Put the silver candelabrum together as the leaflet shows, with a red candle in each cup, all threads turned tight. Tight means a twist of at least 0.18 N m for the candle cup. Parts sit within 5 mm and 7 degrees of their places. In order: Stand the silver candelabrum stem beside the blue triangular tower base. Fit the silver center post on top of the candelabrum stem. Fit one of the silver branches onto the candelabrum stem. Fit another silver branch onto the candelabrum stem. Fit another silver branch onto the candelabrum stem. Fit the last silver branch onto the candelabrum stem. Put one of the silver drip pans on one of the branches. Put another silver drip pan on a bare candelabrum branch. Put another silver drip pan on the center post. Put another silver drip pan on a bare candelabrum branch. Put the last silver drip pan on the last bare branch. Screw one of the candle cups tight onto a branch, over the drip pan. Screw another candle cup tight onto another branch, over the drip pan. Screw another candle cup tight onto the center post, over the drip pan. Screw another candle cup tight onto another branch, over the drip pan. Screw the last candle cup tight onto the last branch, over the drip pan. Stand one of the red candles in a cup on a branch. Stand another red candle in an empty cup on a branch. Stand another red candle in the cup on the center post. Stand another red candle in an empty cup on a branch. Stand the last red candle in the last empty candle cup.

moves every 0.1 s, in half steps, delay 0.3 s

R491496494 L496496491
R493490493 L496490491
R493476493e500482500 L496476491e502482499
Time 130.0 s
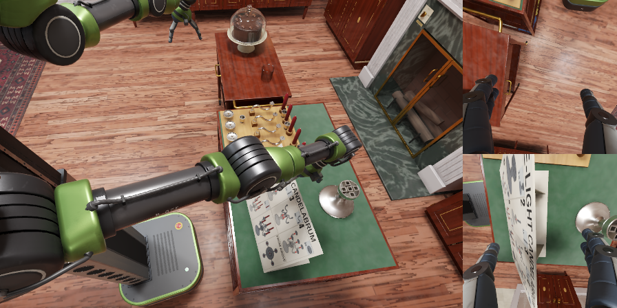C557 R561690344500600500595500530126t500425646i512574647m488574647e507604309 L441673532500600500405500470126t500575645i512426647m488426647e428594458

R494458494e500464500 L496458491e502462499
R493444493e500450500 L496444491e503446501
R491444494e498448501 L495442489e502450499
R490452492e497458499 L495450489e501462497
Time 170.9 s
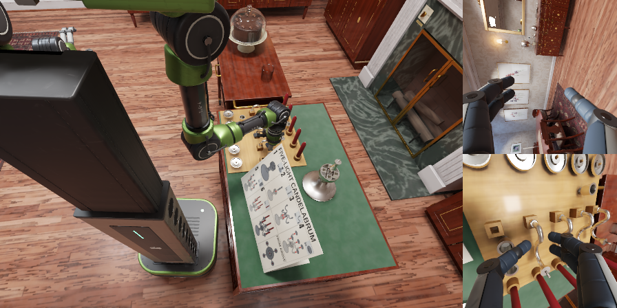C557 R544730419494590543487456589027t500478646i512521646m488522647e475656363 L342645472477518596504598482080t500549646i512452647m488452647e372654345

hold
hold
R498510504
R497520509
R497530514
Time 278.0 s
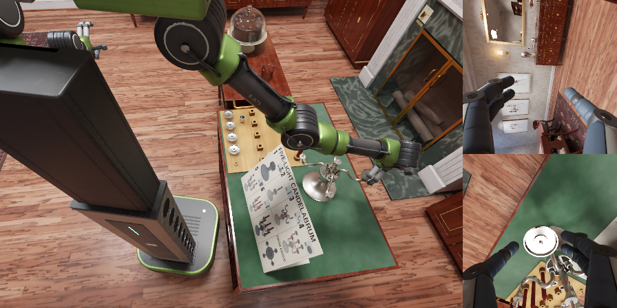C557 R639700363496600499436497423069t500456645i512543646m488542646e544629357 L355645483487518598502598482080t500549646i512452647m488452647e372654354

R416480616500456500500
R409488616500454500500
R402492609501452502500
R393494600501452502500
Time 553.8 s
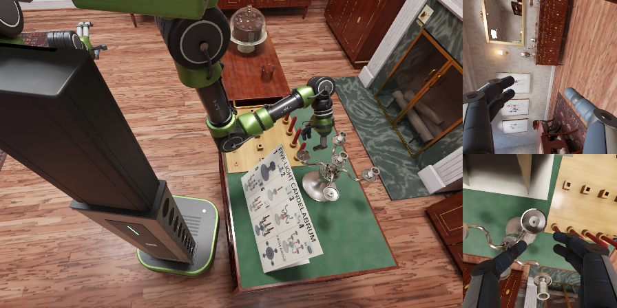C557 R576692392500600500455500589041t500471645i512529646m488529647e491655369 L355646483487518597502598482080t500549646i512452647m488452647e372654354

R413552601500476500500
R415552603501476502500
R417550603503478501500
R417550603503478501500
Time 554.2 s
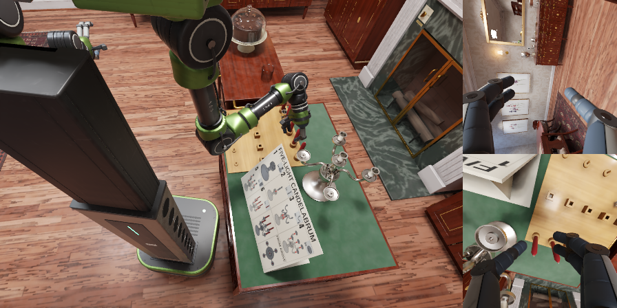C557 R561701408500600500444500583041t500471645i512529646m488529647e484656368 L355646483487518597502598482080t500549646i512452647m488452647e372654353

R418552605503478501500
R418552605501476502500
R420552606501478502500
R420552606501478502500
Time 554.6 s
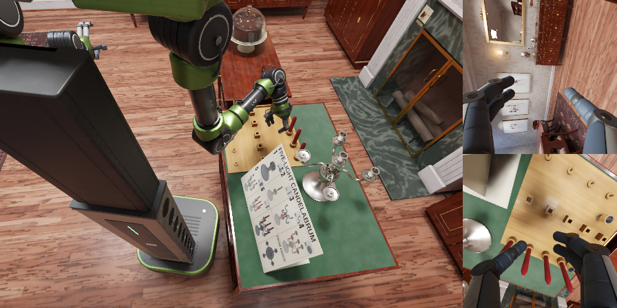C557 R547710425500600500433501575041t500471645i512529646m488529647e484656370 L355646483487518597502598482080t500549646i512452647m488452647e372654353

R421552605503478501500
R420554604503478501500
R422556600503478501500
R427556592501480502500
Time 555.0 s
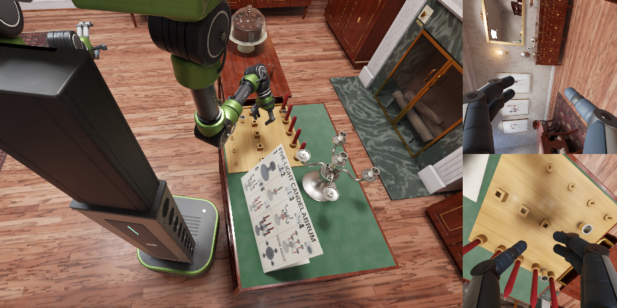C557 R534719443500600499424501565041t500471645i512529646m488529647e485655378 L355646483487518597502598482080t500549646i512452647m488452647e372654353

R436554581501482502500
R448552566501484502500
R466548542
R481544522
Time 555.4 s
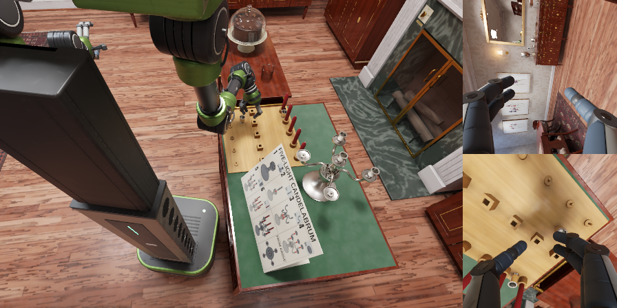C557 R521728460500600500417500556041t500471645i512529646m488529647e485652390 L355646483487518597502598482080t500549646i512452647m488452647e372654353

R492530506
hold
hold
hold
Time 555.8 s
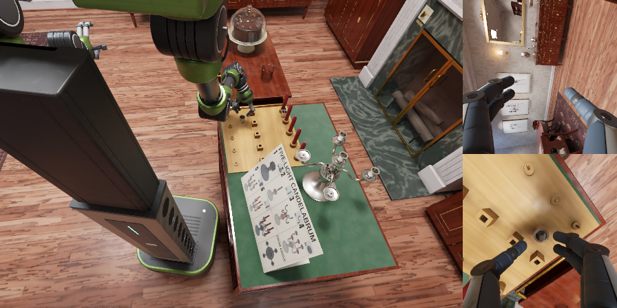C557 R516736467500600500414500551041t500471645i512529646m488529647e485649397 L355646483487518597502598482080t500549646i512452647m488452647e372654353

hold
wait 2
R503500498
R504500499
hold
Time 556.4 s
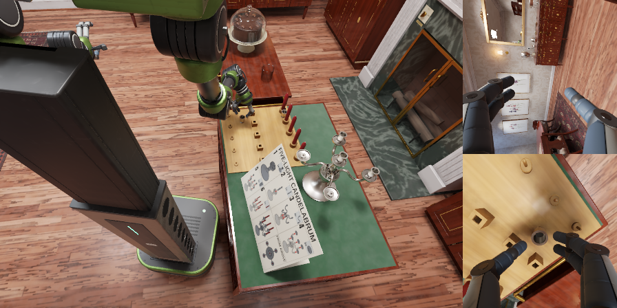C557 R515738467500600500414500551041t500471645i512529646m488529647e485649397 L355646483487518597502598482080t500549646i512452647m488452647e372654353

hold
hold
R501510497
R501524497
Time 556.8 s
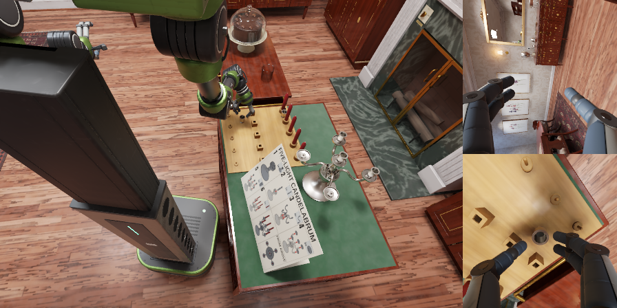C557 R516738467500600500414500551041t500471645i512529646m488529647e485649398 L355646483487518597502598482080t500549646i512452647m488452647e372654353

R501540497
R502548499
R502544499502500499500
R501532497t500504500i500497500m500496500
R499520498t500505500i500496500m500495500
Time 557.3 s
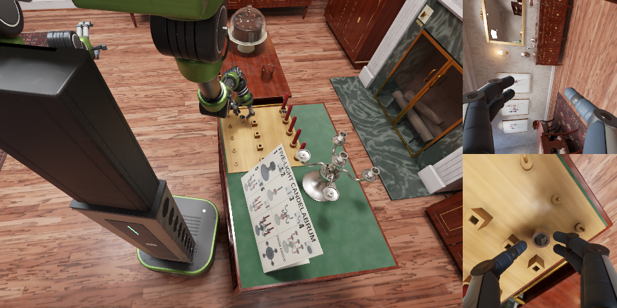C557 R516742467500600500414500551041t500471645i512529646m488529647e486648401 L355646483487518597502598482080t500549646i512452647m488452647e372654353

R499512498m500495500
Rt500505500i500496500m500495500
Rt500504500i500496500m500495500
Rt500504500m500495500
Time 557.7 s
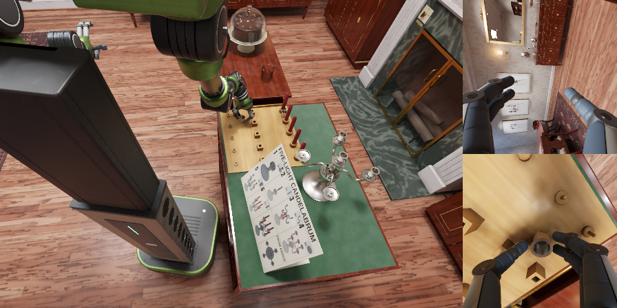C557 R516748467500600501414500551034t500474645i512526646m488525646e487646404 L355646483487518597502598482080t500549646i512452647m488452647e372654353

Rt500504500i500496500m500495500
Rt500504500m500498500
Rt500499500i500496501m500501500
Rt500502499i500499500m500497499
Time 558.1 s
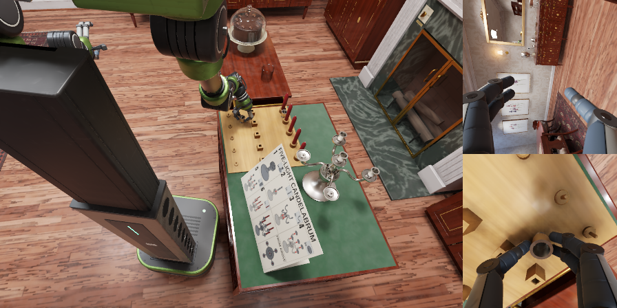C557 R516748467500600501414500551024t500480646i512521646m488520647e487646404 L355646483487518597502598482080t500549646i512452647m488452647e372654353

Rt500508497i500496499m500492498
Rt500512496i500494497m500490497
Ri500493497
Rm500491497
Ri500493498m500490497
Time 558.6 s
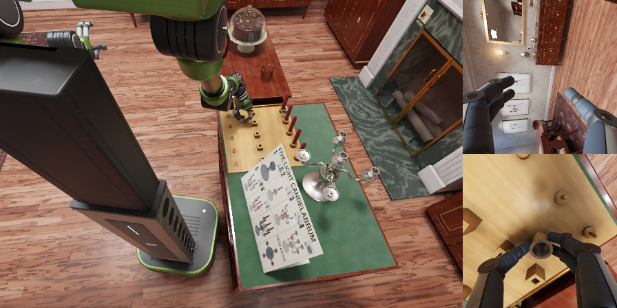C557 R516748467500600501414500551022t500481645i512520646m488519647e487646404 L355646483487518597502598482080t500549646i512452647m488452647e372654353

R501488497
R501470494
R509446484
R519424468500498500500
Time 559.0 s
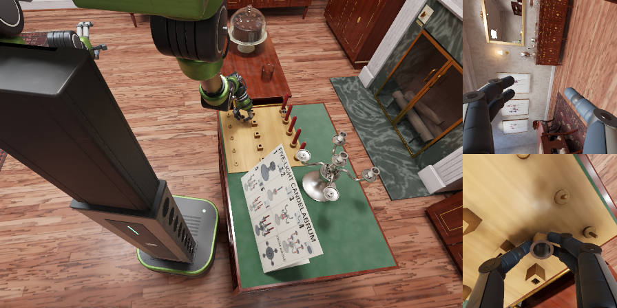C557 R516748467500600501414500551021t500481645i512520646m488519647e487646404 L355646483487518597502598482080t500549646i512452647m488452647e372654353

R532406447t500511497i500492498
R543396431t500512495i500491497m500489496
R549392419500498500500t500514495i500490497m500487496
R553394414500496500500
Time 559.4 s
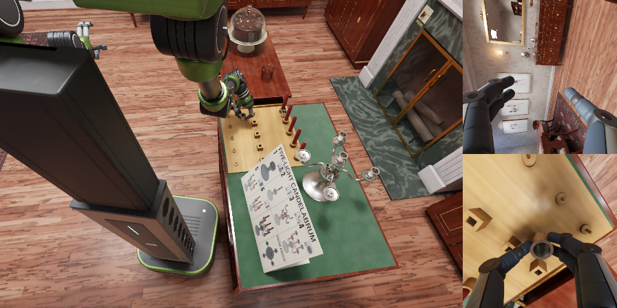C557 R518740465500600501414500550021t500481645i512520646m488519647e486651393 L355646483487518597502598482080t500549646i512452647m488452647e372654353

R559400408t500513495
R563406403501496497500
R565416396501496497500
R569426391
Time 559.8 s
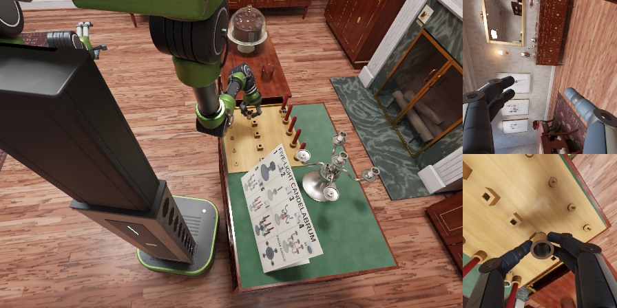C557 R526722452500600501413499549020t500482645i512520646m488519647e484655377 L355646483487518598502598482080t500549646i512452647m488452647e372654353

R572436387500496500500
R574442384
R575450382499496498500
R577456381501496497500
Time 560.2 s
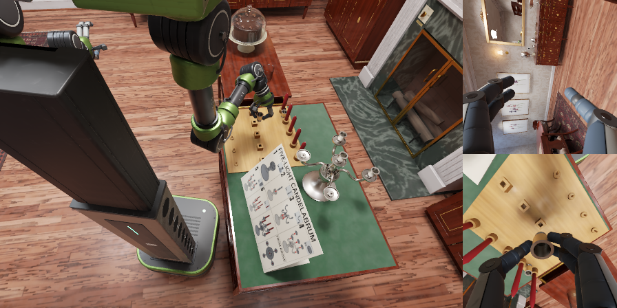C557 R538709435500600502412499547020t500482645i512520646m488519647e480656366 L355646483487518598502598482080t500549646i512452647m488452647e372654353

R578460379
R578464379501496497500
R579468377
R579472377
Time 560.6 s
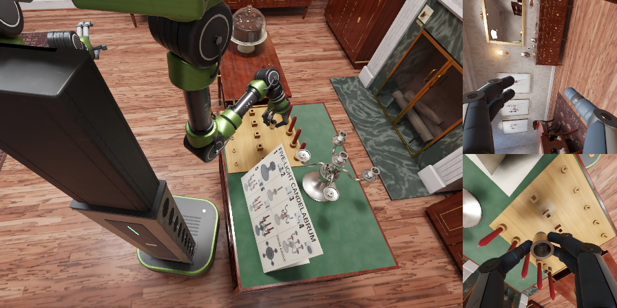C557 R550701416500600503411499545020t500482645i512520646m488519647e476656360 L355646483487518598502598482080t500549646i512452647m488452647e372654353

R579476377499498498500
R579476377499496498500
R581478376
R581478376501496497500
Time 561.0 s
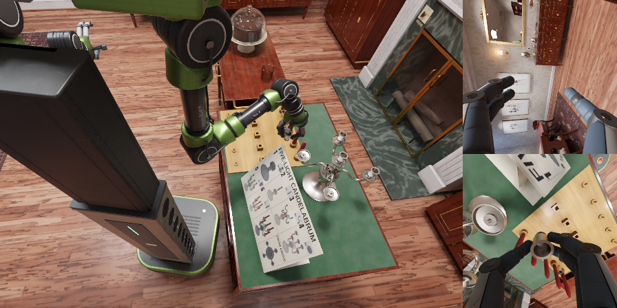C557 R563696397500600503410499544020t500482645i512520646m488519647e474656360 L355646483487518598502598482080t500549646i512452647m488452647e372654353

R580480375
R580480375501496497500
R578480376
R576484380499496498500
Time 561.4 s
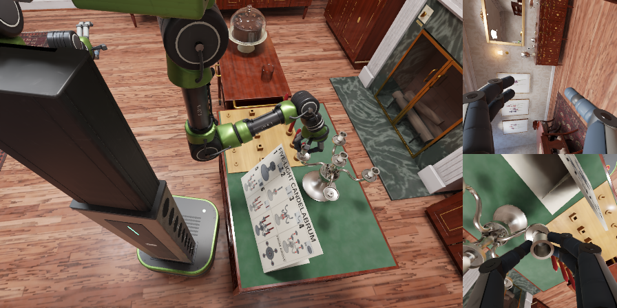C557 R577692377500600504409499542020t500482645i512520646m488519647e480656363 L355646483487518598502598482080t500549646i512452647m488452647e372654353

R569488387
R559494401
R542504419
R524516443500498500500
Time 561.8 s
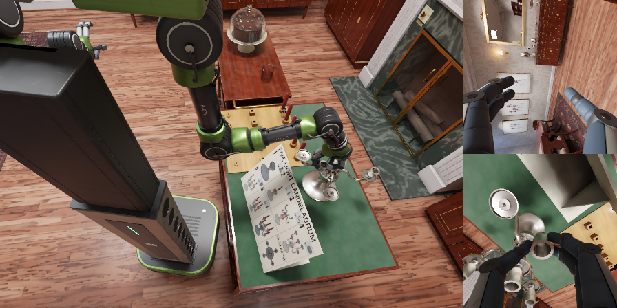C557 R590690357500600504408499540020t500482645i512520646m488519647e492655362 L355645483487518598502598482080t500549646i512452647m488452647e372654353

R512520463
hold
Rt500512496i500489496m500487495
hold
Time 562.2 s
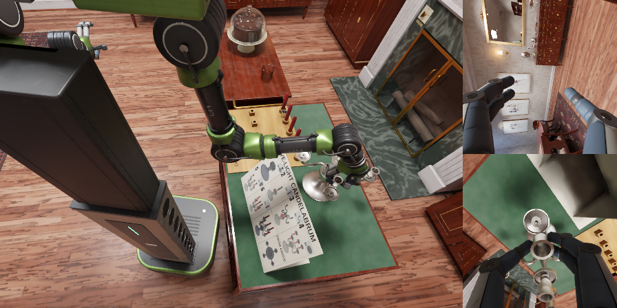C557 R597691344500600504408499539020t500482645i512520646m488519647e498654360 L355645483487518598502598482080t500549646i512452647m488452647e372654353

hold
hold
hold
R497498499
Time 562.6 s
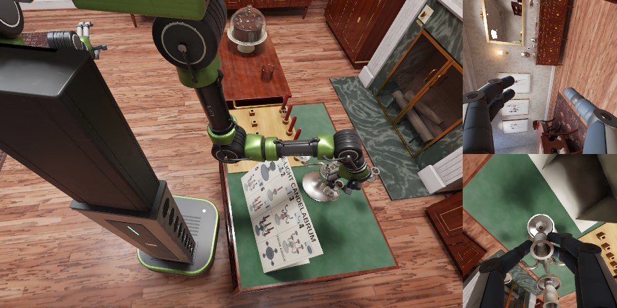C557 R598692343500600504408499538020t500482645i512519646m488518646e498654360 L355645483487518598502598482080t500549646i512452647m488452647e372654353

R496498501
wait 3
R496504493502498499500
R494510487503494498500
R492514484503492498500
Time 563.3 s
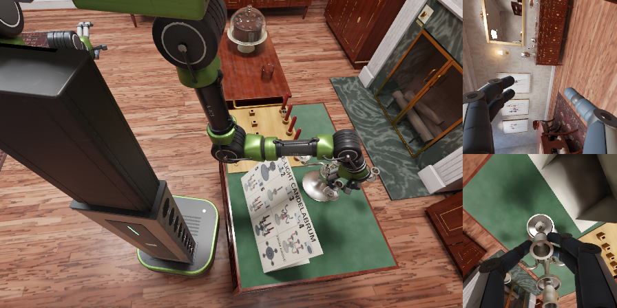C557 R597692343500600504408499538020t500482645i512519646m488518646e497654360 L355645483487518598502598482080t500549646i512452647m488452647e372654353

R493514486503494498500
R495514489
R497514495502498499500
R498514497
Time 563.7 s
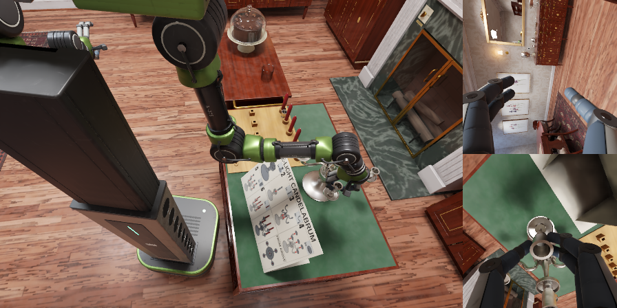C557 R597694341501600506407499536020t500482645i512519646m488518646e496654359 L355645483487518598502598482080t500549646i512452647m488452647e372654353

R497512499
R497512499
R497510499
R499508498
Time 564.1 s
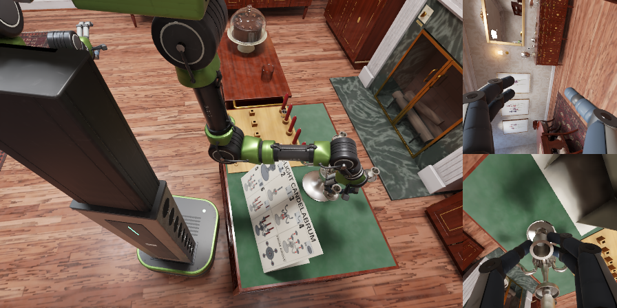C557 R596697340501600507406499534020t500482645i512519646m488518646e495655359 L355645483487518598502598482080t500549646i512452647m488452647e372654353

hold
hold
hold
R497498499497536502500t500520491i500484494m500482493
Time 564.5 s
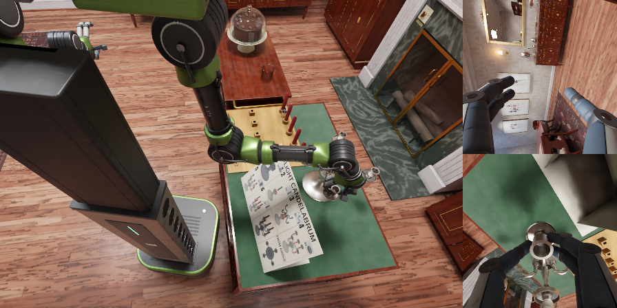C557 R596699340502600507406499534020t500482645i512519646m488518646e495655359 L355645483487518598502598482080t500549646i512452647m488452647e372654353

R497498499495574503500t500524489i500481493m500479491
R496498498495602503500m500478491
R496498498498612504500t500524489
R496498498499614503500
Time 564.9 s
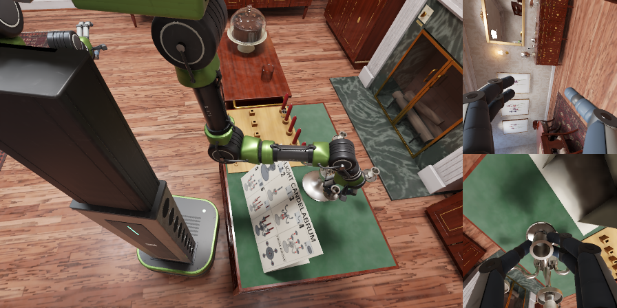C557 R596699340501600505413498549020t500482645i512519645m488518646e496655360 L355645483487518598502598482080t500549646i512452647m488452647e372654353

R498498497499616503500
R498498497501616504500
R499496498501616504500
R499496498501616504500
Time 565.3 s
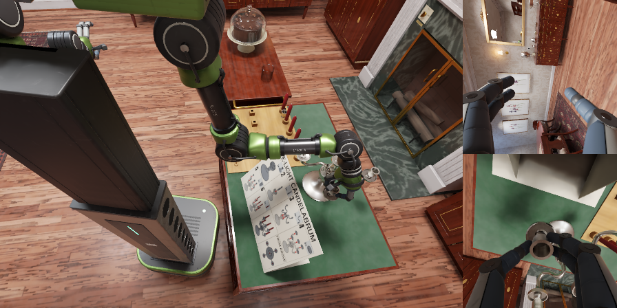C557 R596699340502600504460497592019t500482645i512519645m488518646e502653361 L355645483487518598502598482080t500549646i512452647m488452647e372654353

R497498499501608504500t500519492i500485495m500483494
R499498498t500506498i500495499m500494499
R501498497501520502500t500499500i500501500m500501500
R502498499499458498500t500498500i500502500m500502500
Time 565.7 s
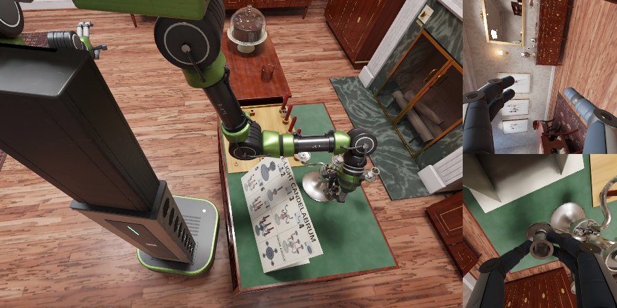C557 R596699340502600503524496597019t500482645i512519645m488518646e513650360 L355645483487518598502598482080t500549646i512452647m488452647e372654353

R500498500498410497500
R500498500497380495500
R498498501497368495500
R498496501497364495500
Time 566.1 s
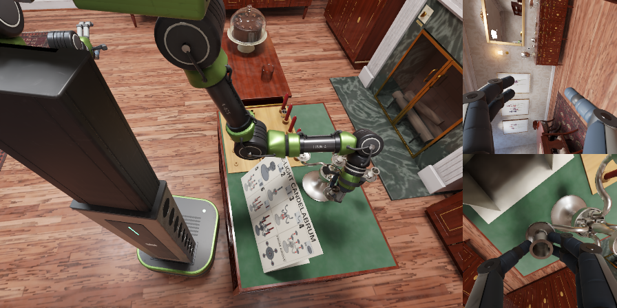C557 R596699340502600504516496599025t500479645i512521646m488520647e512650360 L355645483487518598502598482080t500549646i512452647m488452647e372654353

R498496501496362493500i500499500
R499496498497362492500
R500498500497372492500t500499500i500498501m500499500
Rt500505499i500497500m500495499
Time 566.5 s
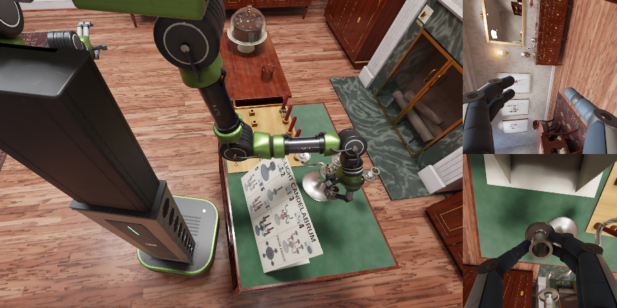C557 R596699341500600504443497582025t500479645i512521646m488520647e501654360 L355645483487518598502598482080t500549646i512452647m488452647e372654354

R501498497499472496500t500514495i500491497m500489496
R499498498502538499500t500521491i500485494m500484494
R498498497501588502500t500516493i500487495m500487495
R498498497502620503500t500514495i500488496
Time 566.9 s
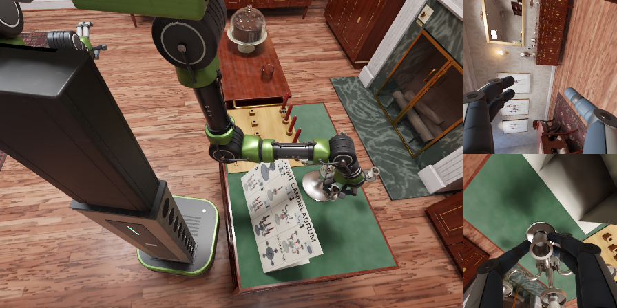C557 R596698341501600503409500542021t500481645i512520646m488518646e495655360 L355645483487518598502598482080t500549646i512452647m488452647e372654353

R499496496502634503500t500513496i500489497m500488496
R499496496501638504500t500512496
R498498497501638504500i500490497
R498498497501638504500t500511496i500491497m500490497
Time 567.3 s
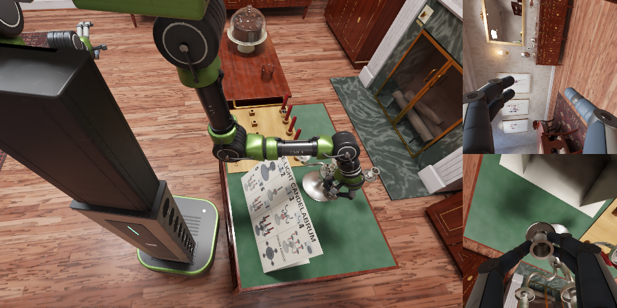C557 R596699341501600505446497584020t500482644i512519646m488518646e500654360 L355645483487518598502598482080t500549646i512452647m488452647e372654353

R498498497501630504500t500508497i500494498m500493498
R498496497499586506500t500503499i500498499m500497499
R496496498498530504500t500499500i500501500m500501500
R497498499498462501500t500498500i500502500m500502500
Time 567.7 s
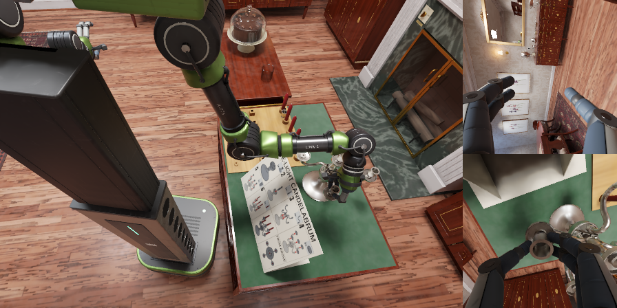C557 R596699340503600504520495598020t500481644i512519646m488518646e512650360 L355645483487518598502598482080t500549646i512452647m488452647e372654353

R498498501499412498500i500501500
R498498501498380497500
R498498501497368495500
R500498500497364495500
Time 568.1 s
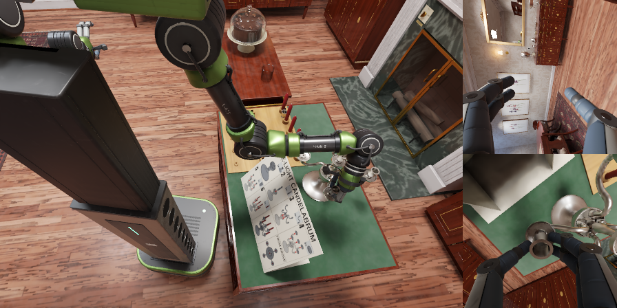C557 R596699340502600504516496599025t500479645i512521646m488520646e512650360 L355645483487518598502598482080t500549646i512452647m488452647e372654353

R500498500497364492500t500501500
R500498500497362492500
R500496500497372492500t500498501i500497501m500499501
R499496498497416492500t500508498i500493498m500493498
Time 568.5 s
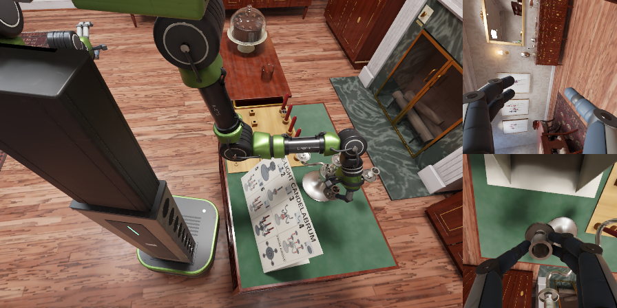C557 R596699341500600504443497582026t500478645i512521646m488520646e501653360 L355645483487518598502598482080t500549646i512452647m488452647e372654354

R499496498499472496500t500519493i500485495m500485495
R498498497502538499500t500521491i500484494m500484494
R498498497502588503500t500516493i500487495m500487495
R498498497502620503500t500514495i500488496m500487496
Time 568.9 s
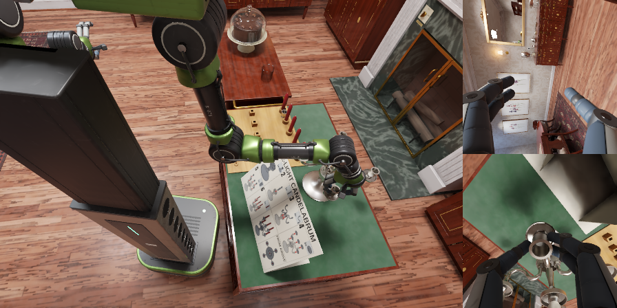C557 R596699341502600503409500541021t500481644i512519646m488518646e495655360 L355645483487518598502598482080t500549646i512452647m488452647e372654353

R499498496502634503500t500512496m500488496
R499498496499638503500t500513495m500487496
R498498497501638504500i500489496m500488496
R498498497501638504500t500511496i500489497m500489497
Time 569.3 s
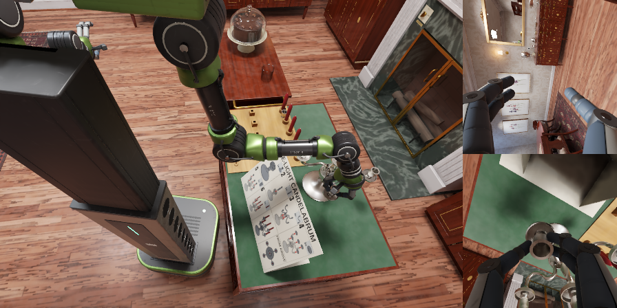C557 R596699341501600505446497584020t500481644i512519646m488518646e500654360 L355645483487518598502598482080t500549646i512452647m488452647e372654353

R498496497502630506500t500508498i500492498m500492498
R498496497499586506500t500503499i500497499m500497499
R498498497498530504500t500499500i500501500m500501500
R497498499498462501500t500499500i500502500m500502500
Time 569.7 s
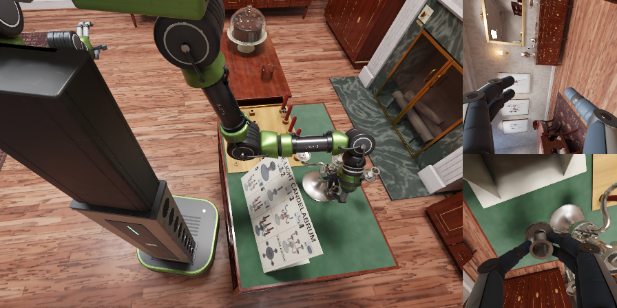C557 R596699340503600504520495598021t500481644i512519646m488518646e512650360 L355645483487518598502598482080t500549646i512452647m488452647e372654353

R497498499499412498500
R497498499498380497500
R498498501497368495500
R498498501497364495500
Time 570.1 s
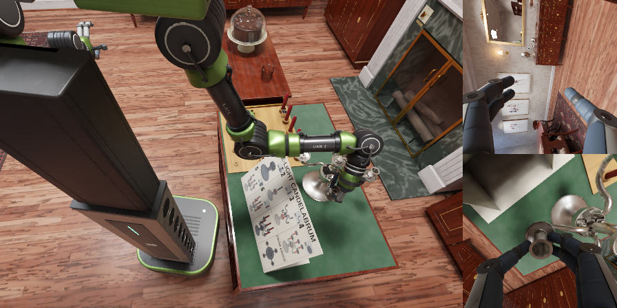C557 R596699340502600504516496599025t500479645i512521646m488520646e512650360 L355645483487518598502598482080t500549646i512452647m488452647e372654353

R500498500496362493500t500500499
R500498500497362492500t500501499
R500496500497372492500t500498501i500498500
Rt500507498i500493498m500493498
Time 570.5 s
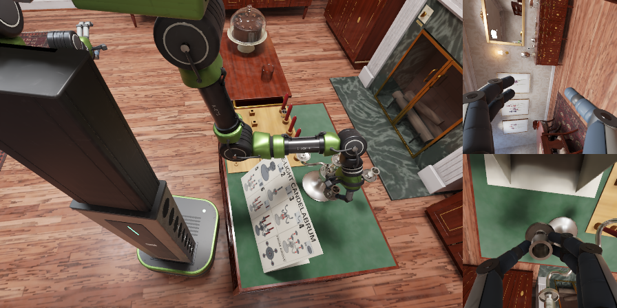C557 R596699340500600504443497582025t500479645i512521646m488520646e501654360 L355645483487518598502598482080t500549646i512452647m488452647e372654354

R499496498499472496500t500518494i500486495m500485495
R499498498502538499500t500525488i500481492m500480492
R498498497501588502500t500521490i500483493m500482493
R498498497502620503500t500519492i500484494
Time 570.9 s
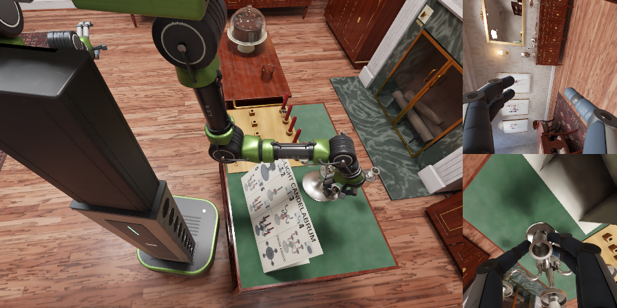C557 R596699341501600503409500542021t500480644i512519646m488518646e495655360 L355645483487518598502598482080t500549646i512452647m488452647e372654353

R499498496502634503500t500517493i500484495m500484494
R499498496501638504500t500516494i500485495
R499498496501640504500m500485495
R498498497501640504500t500515494i500486495
